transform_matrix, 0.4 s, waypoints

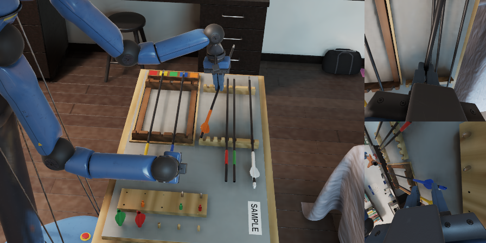R 520 -96 131, 9 76 -64, -3 -64 -77, 28. L 646 323 174, 15 -2 -99, 98 -16 15, 8. Base. Camera 626 -1285 1229, -6 79 -61, 100 9 1
right matrix: 0.995 -0.033 0.090 0.520 -0.090 -0.640 0.763 -0.096 0.033 -0.768 -0.640 0.131; gripper: 0.028
left matrix: 0.158 0.976 0.148 0.646 0.987 -0.157 -0.018 0.323 0.005 0.149 -0.989 0.174; gripper: 0.008
base: 0.000 0.000 0.000

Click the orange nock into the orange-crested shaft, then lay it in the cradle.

right matrix: 0.999 -0.023 0.043 0.467 -0.039 -0.912 0.409 -0.145 0.029 -0.410 -0.912 0.104
left matrix: 0.158 0.976 0.149 0.646 0.987 -0.157 -0.018 0.323 0.006 0.149 -0.989 0.175; gripper: 0.000
